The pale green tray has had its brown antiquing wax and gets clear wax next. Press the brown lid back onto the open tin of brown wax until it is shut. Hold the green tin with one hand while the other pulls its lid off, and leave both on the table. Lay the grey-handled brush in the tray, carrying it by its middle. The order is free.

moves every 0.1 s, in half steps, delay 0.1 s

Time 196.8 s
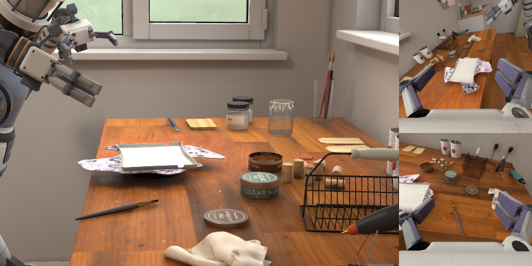C514 R452564561586550509518487402120e382591523 L431554687550529419414525456120e366574777

hold
R500498496
R504490484504504496500
R508476462508510492500
R513464432512518488500e508516502
R513456402518526484500e514524504
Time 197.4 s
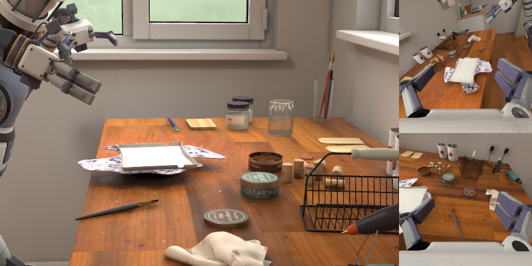C514 R453560554589546506511491401120e382592523 L431554687550529418414525456120e366574777

R513454376524532482500e520528506
R509462350528536482500e524532508
R505480332534540484500e530532510
R505506324538542488500e540536514
R507536326542540494500e550532516
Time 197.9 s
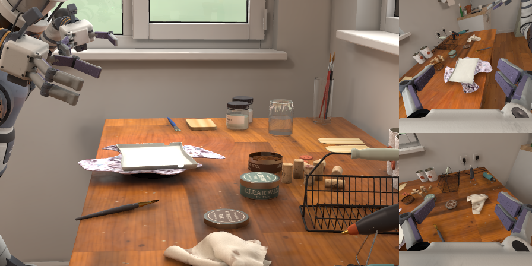C514 R455553521593535492486515402120e387598525 L431554687550529418414525456120e366574777

R513566338546536502500e558528518
R521590360546532508500e562524520
R531606390546524514500e566514520
R543614424542516520500e568506523
R552612454538508524500e566498522
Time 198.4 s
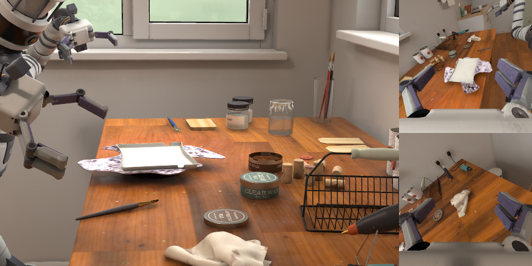C514 R461572487588545487463548421120e400603529 L431554687550529419414525456120e366574777

R554600480532502524500e564490522
R552586500528498524500e556488520
R548568512522496522500e546486518
R538550516516494518500e534486514
R528534516510494512500e528488512
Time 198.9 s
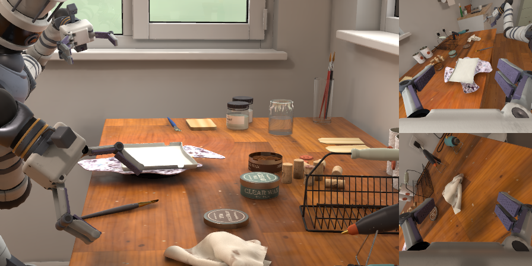C514 R474594485577564504454559434120e416599534 L431554687550529419414525456120e366574777

R518520512506496508500
hold
hold
R500500500
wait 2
R500498498500502498500
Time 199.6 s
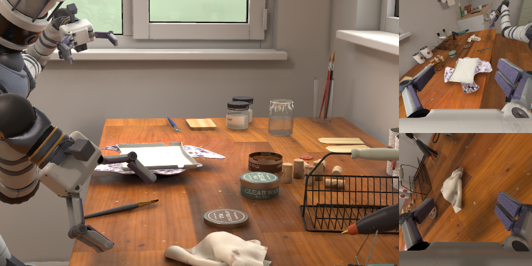C514 R476597486575566507453559434120e418598535 L431554687550529418414525456120e366574777

R504494492502506494500
R510484482508514486500e514496506
R516470468514526476500e524492512
R520460452522538466500e532488518
R522454440532548456500e540484522
